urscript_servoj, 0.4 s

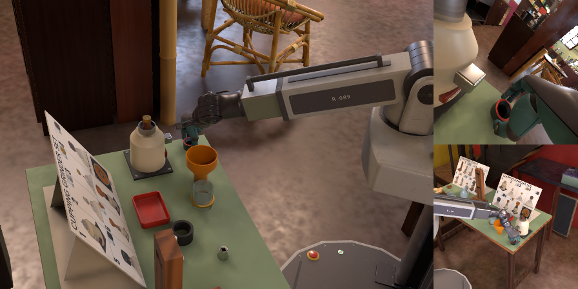R joints -8 69 79 -39 -54 78, 648 -7 26, 0 0 -100, 63 -77 0, 45, tips 15 16 122, 24 75 123, 6 76 123, -8 29 65, -17 31 57. Torso joints 708. Camera 229 1256 1132, 19 -74 -64, -95 -30 6
servoj([-0.1338, 1.2009, 0.079, -0.6835, -0.9481, 1.3565])
rq_move(132)
set_thumb([0.015, 0.016, 0.122])
set_index([0.024, 0.075, 0.123])
set_middle([0.006, 0.076, 0.123])
set_ring([-0.008, 0.029, 0.065])
set_little([-0.017, 0.031, 0.057])
set_torso([0.708])

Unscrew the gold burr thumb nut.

servoj([-0.1336, 1.2128, 0.077, -0.6782, -0.9571, 1.3471])
rq_move(108)
set_thumb([0.015, 0.013, 0.122])
set_index([0.023, 0.081, 0.123])
set_middle([0.006, 0.082, 0.123])
set_ring([-0.009, 0.031, 0.075])
set_little([-0.017, 0.031, 0.067])
